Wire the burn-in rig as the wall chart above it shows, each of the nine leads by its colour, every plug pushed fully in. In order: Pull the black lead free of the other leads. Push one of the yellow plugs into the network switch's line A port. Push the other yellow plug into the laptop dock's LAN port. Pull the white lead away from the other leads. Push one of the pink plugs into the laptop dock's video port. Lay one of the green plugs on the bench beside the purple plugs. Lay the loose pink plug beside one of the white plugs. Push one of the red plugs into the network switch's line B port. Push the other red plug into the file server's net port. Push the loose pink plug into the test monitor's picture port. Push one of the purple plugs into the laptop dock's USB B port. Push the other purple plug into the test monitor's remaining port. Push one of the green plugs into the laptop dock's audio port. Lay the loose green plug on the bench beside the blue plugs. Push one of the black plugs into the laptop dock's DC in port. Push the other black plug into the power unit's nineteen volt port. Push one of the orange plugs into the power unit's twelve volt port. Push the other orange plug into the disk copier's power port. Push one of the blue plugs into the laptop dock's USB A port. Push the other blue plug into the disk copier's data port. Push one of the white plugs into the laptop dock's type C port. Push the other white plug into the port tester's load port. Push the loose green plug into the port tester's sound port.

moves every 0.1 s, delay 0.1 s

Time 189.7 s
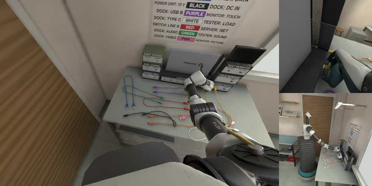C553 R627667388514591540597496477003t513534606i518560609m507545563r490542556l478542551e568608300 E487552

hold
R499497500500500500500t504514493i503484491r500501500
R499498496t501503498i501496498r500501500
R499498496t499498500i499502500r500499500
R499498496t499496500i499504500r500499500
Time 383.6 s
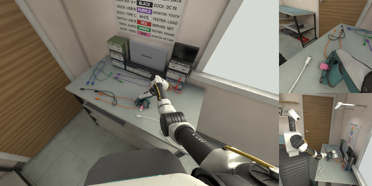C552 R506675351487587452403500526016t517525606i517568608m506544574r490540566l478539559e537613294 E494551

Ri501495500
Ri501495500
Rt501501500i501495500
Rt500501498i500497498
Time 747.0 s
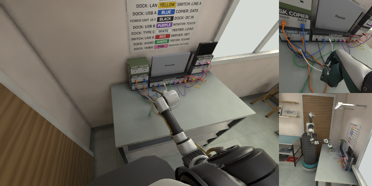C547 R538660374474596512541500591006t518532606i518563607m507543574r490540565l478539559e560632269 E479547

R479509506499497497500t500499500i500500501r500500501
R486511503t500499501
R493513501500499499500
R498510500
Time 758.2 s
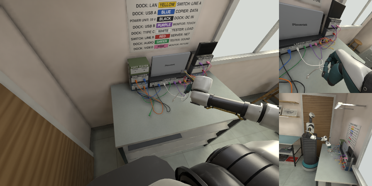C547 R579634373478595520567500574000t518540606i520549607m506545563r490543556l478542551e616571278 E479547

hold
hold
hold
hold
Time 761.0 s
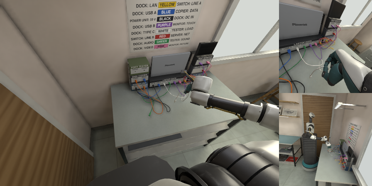C547 R579634373478596520567500574000t518540606i520549607m506545563r490543556l478542551e616571278 E479547

hold
hold
hold
hold
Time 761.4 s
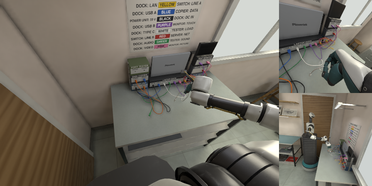C547 R579634373478596520567500574000t518540606i520549607m506545563r490543556l478542551e616571278 E479547

hold
hold
hold
hold
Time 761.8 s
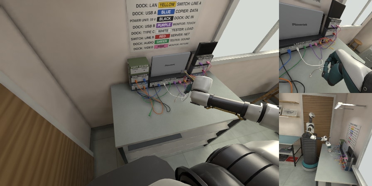C547 R579634373478596520567500574000t518540606i520549607m506545563r490543556l478542551e616571278 E479547

hold
hold
hold
hold
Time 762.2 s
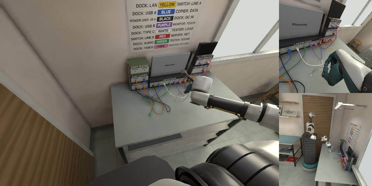C547 R579634373478596520567500574000t518540606i520549607m506545563r490543556l478542551e616571278 E479547

hold
hold
hold
hold
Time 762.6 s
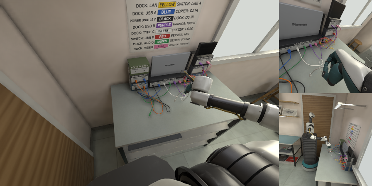C547 R579634373478596520567500574000t518540606i520549607m506545563r490543556l478542551e616571278 E479547

hold
hold
hold
hold
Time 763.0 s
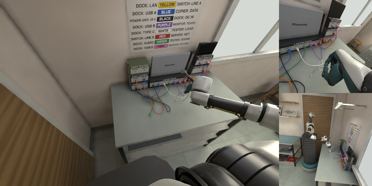C547 R579634373478596520567500574000t518540606i520549607m506545563r490543556l478542551e616571278 E479547

hold
hold
hold
hold
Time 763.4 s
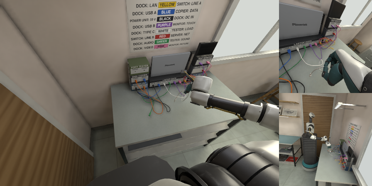C547 R579634373478596520567500574000t518540606i520549607m506545563r490543556l478542551e616571278 E479547

hold
hold
hold
hold
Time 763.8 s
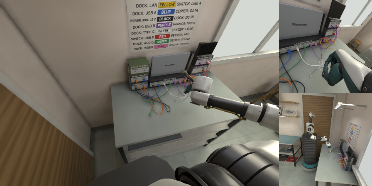C547 R579634373478596520567500574000t518540606i520549607m506545563r490543556l478542551e616571278 E479547

hold
hold
hold
hold
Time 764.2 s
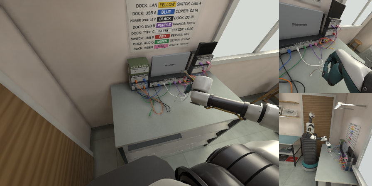C547 R579634373478596520567500574000t518540606i520549607m506545563r490543556l478542551e616571278 E479547

hold
hold
hold
hold
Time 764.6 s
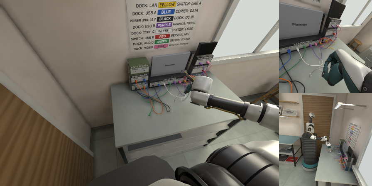C547 R579634373478596520567500574000t518540606i520549607m506545563r490543556l478542551e616571278 E479547

hold
hold
hold
R501502499500502500500e495532489
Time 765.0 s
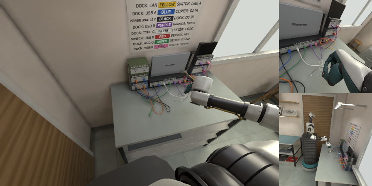C547 R579634373478596520567500574000t518540606i520549607m506545563r490543556l478542551e616571278 E479547

R500507497500503500500e485563482
R498514495500506501500e477570482
R498518494500508500500e474557487
R500523492500509500500e475547488
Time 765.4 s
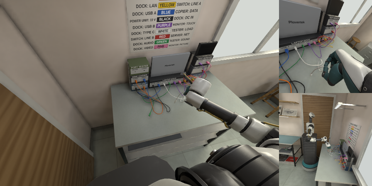C547 R579638372479595521572500569000t517541606i520549607m506545563r490543556l478542551e611591273 E479547

R502524491500510500500e478537489
R505524490500508499500
R506525489500506499500
R508523489500503500500
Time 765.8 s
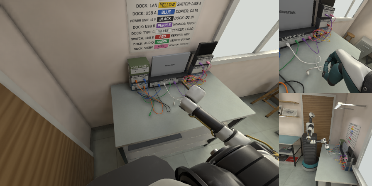C547 R581649368482596523580500560000t517541606i520549607m506545563r490543556l478542551e602607268 E479547

R510522488
R512520487500499500500
R512519487500498500500
R512518487500497500500
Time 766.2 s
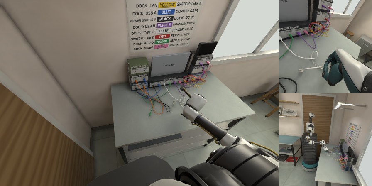C547 R586659363482596523580500559000t517541606i520549607m506545563r490543556l478542551e603607262 E479547

R513519486500497500500
R514519486500497500500
R514518486500498500500
R514517485500498500500
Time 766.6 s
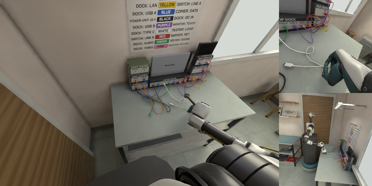C547 R591667357481596523578501563000t517541606i520549607m506545563r490543556l478542551e608602257 E479547

R513516485500497500500
R512514487
R510512490500499500500
R507509493500499500500
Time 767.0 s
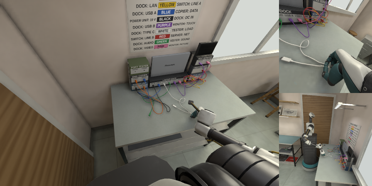C547 R597674352480595522576501565000t517540606i520549607m506545563r490543556l478542551e611598254 E479547

R504505495t503520487
R502502497t502513492i502489491m500500502r500500502l500499501
Rt501499498i500504498m500499507r500499503l501498505
Rt500489501i498515501r500498508l500499505
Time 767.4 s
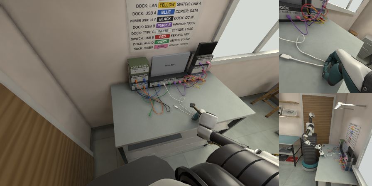C547 R599676350480595522575501566000t517540606i520549607m506545563r490542556l478541551e612597252 E479547

Rt500487501i497517501m500499508r500499505l501499507
Rt501488502i498514501m500500505
Rt500496500i499505500m500500503r500500502l501499503
Ri500500501m500500502
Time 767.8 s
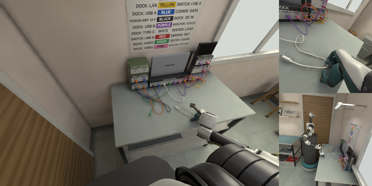C547 R599677350480595522575501566013t517527606i517567607m506543573r490541563l479539559e612597252 E479547

Ri500498500m500500501r500500502
Rt500501500r500500502
R499497501
R498491502
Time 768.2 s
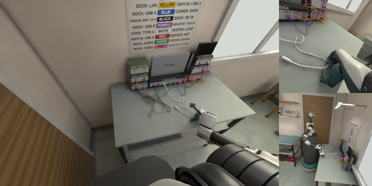C547 R599677350480595522575501566012t517528606i517566608m506543574r490541566l479539560e612597252 E479547

R496485504
R493484507
R490486509
R488487510
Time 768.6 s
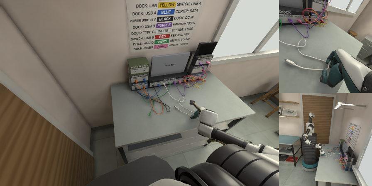C547 R597671352480595522575501566012t517528606i517566608m506543574r490541566l479539560e614593255 E479547

R488487510
R489487510
R489487510
R493492506
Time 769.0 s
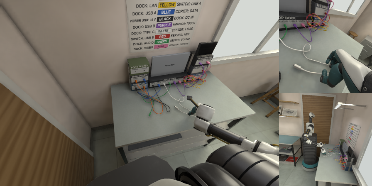C547 R593666356480595522575501566012t517528606i517566608m506543574r490541566l479539560e613594257 E479547

R497496502
hold
hold
R493496502502500500500t500501500i500498500
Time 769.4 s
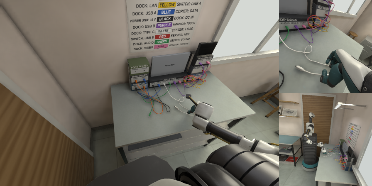C547 R592665357480595522575501566012t517528606i517566608m506543574r490541566l479539560e613595258 E479547

R487494505504500502500t501504499i501496499m500500498r500500498l500501498
R479494509507501504500t500501500i500498500m500501500r500499500l500501500
R473498511509503506500i500501500m500500501l500500501
R473507511509503507500t500498501r500500501
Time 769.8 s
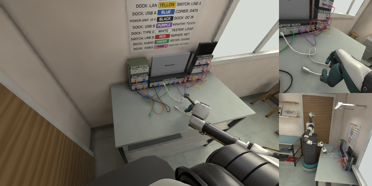C547 R586664360477593529576499565008t518530606i518563607m506544573r490540566l478540559e609600257 E479547

R477514510507502506500m500500501
R484515508505502505500
R490511505503501503500
R495505503
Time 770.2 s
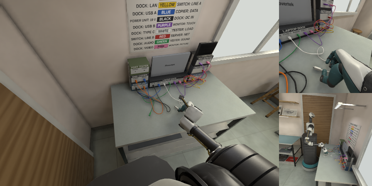C547 R577669364470587538578500562011t518529607i518565608m506543574r490540566l478539560e596616253 E479547

R497501501501500501500
hold
hold
R495504506500499500500
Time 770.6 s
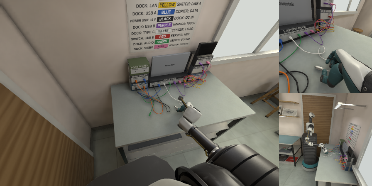C547 R576670365469587539578500562011t518529607i518565608m506543574r490540566l478539560e593618253 E479547

R490510512
R490512511500499500500
R494511505500499499500
R498508501
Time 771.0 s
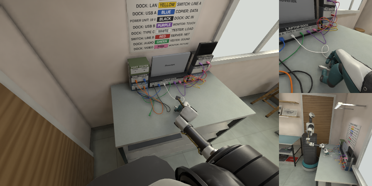C547 R574674368468587539577500563011t518529607i518565608m506543574r490540566l478539560e587623255 E479547

R499505500
hold
R500500500
hold
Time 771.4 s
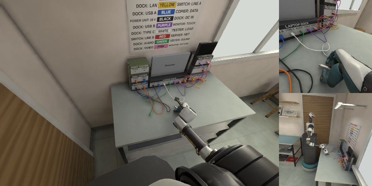C547 R573677368469587539577500564011t518529607i518565608m506543574r490540566l478539560e585625255 E479547

Rt500505500i501495500
hold
Ri500495500
Rt500502500i500495500
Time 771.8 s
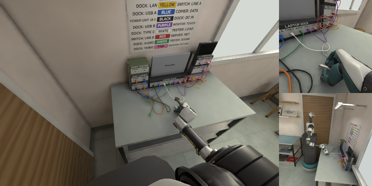C547 R574677368469587539577500564005t518532607i518562608m506543574r490540566l478539560e585625255 E479547

Ri500495500
Rt500502500i501495500
Rt500503500i501495500
Rt500499499i500499499
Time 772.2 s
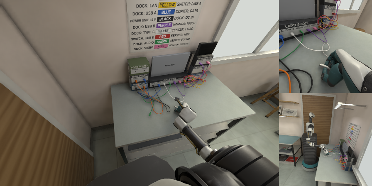C547 R574677368469587539577500564000t518534607i519556608m506543574r490540566l478539560e585625255 E479547

Rt501508495i501492495m500500498r500500498l501500498
Rt502516490i503485490m500500497r500500497l501500497
Rt503522487i504481487m500500497r500500497
Rm500500497r500500497l501500497
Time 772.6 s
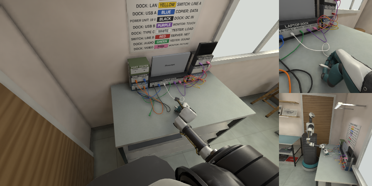C547 R574677368469587539577500564000t518535606i519554607m506543572r490540564l479539558e585625255 E479547

Rt503522486m500500497r500500497
Rt503522485i504480486m500500497r500500497l501500498
R499497500i504480485m500500497r500500497l500500498
R499496500
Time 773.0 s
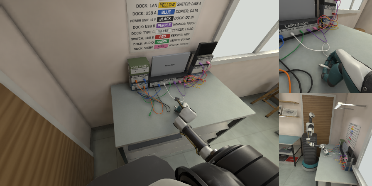C547 R574677368469587539577500564000t518535607i519554608m506544568r490540561l479539555e585625255 E479547

R499493499t503523484m500500497r500501497l500500498
R499491499
R498492500m500500497l500501498
hold
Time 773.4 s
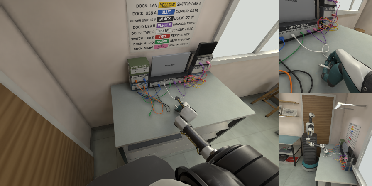C547 R574674368469587539577499564000t518535607i519554608m506544565r490541558l479539553e586624255 E479547

R499498500m500501498r500501499l500501499
hold
hold
R498492501499501503500r499501499l500501499
R497483502497502505500
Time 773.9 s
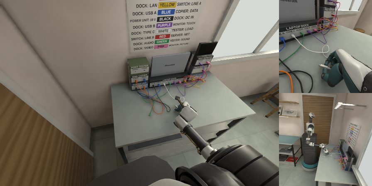C547 R573674368469587538577500563000t517535607i519554608m506545563r490541557l478541551e586623255 E479547

R493473504496503508500
R488467507494504512500
R479461511492504517500
R472458515490505520500
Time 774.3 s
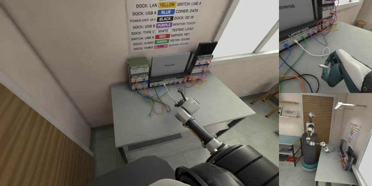C547 R569662371458584535579516559000t517536607i519554608m506545563r490542556l478542551e592619260 E479547

R467461518489505521500
R463463520489505521500
R462467520489504522500
R461468521489504522500
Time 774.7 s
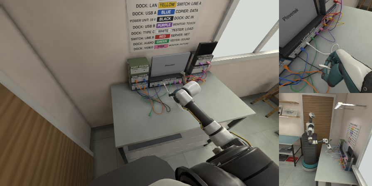C547 R557648377438574528575544549000t517536607i519554608m506545563r490542556l478542551e592615274 E479547

R462471521489504522500
R462472521489504522500
R461473522489504522500
R461475523489504521500
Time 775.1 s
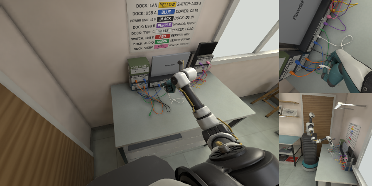C547 R538634387417551521555576534000t517536607i519554608m506545563r490542556l478542551e581614289 E479547

R461478524489504521500
R463481525489504521500
R466486527489504521500
R469491529489505520500
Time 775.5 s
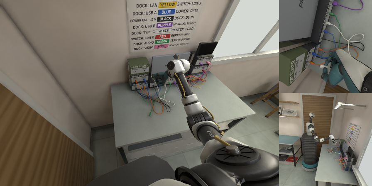C547 R522625397406526520530594517000t517536607i519554609m506545563r490542556l478542551e567611302 E479547

R477498526491505516500
R484503522493505513500
R490505515495504509500
R494504509497503506500
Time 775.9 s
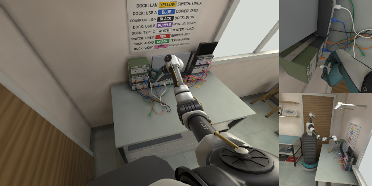C548 R512625409403507524507600503000t517536607i519554609m506545563r490542556l478542551e556604312 E479547

R497502503
hold
hold
hold
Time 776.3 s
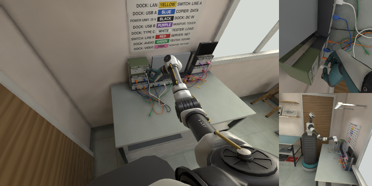C547 R511626410403503526504600501000t517536607i519554609m506545563r490542556l478542551e554602315 E479547

hold
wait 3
R499498500495501499500
R498498503492502498500
R497497504494501498500
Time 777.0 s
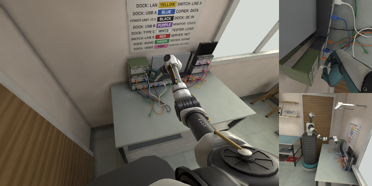C547 R511626411404506527505600496000t517536607i519554609m506545563r490542556l478542551e553601315 E479547

R497498503
R498498503
R498498503
hold
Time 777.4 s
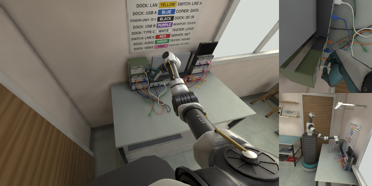C547 R511626413404508527506600492000t517536607i519554609m506545563r490542556l478542551e550596319 E479547

hold
hold
hold
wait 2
R499498501
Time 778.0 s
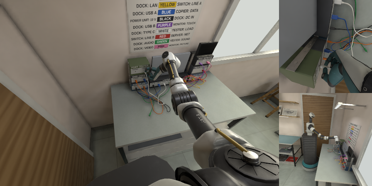C547 R510626414404508527506600493000t517536607i519554609m506545563r490542556l478542551e549595320 E479547

hold
hold
hold
R498496502
